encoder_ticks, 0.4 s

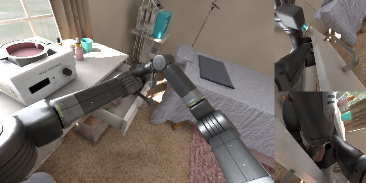R joints 90 38 -44 67 67 -63 -48, 787 -300 28, 33 -21 -92, 57 82 2, 50, tips 13 3 124, 16 89 125, 6 45 63, -10 43 56, -22 42 51. L joints 110 -17 -91 48 54 -45 24, 701 -249 15, 28 0 -96, -62 77 -18, 0, tips 33 -78 95, 29 -110 121, 6 -40 64, -10 -37 59, -22 -37 55. Torso joints 27. Head -24 18. Camera 319 -41 447, 62 -39 -68, -36 -91 19
3073,2481,1550,2812,2815,1333,1503,50,13,3,124,16,89,125,6,45,63,-10,43,56,-22,42,51,3299,1851,1012,2589,2662,1541,2324,0,33,-78,95,29,-110,121,6,-40,64,-10,-37,59,-22,-37,55,27,1772,2258

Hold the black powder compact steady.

3073,2481,1550,2812,2815,1332,1503,67,15,-11,123,16,102,125,6,45,69,-10,40,60,-21,39,54,3300,1849,1012,2586,2664,1539,2321,0,33,-78,95,29,-109,121,6,-40,65,-10,-37,59,-22,-37,55,27,1772,2258
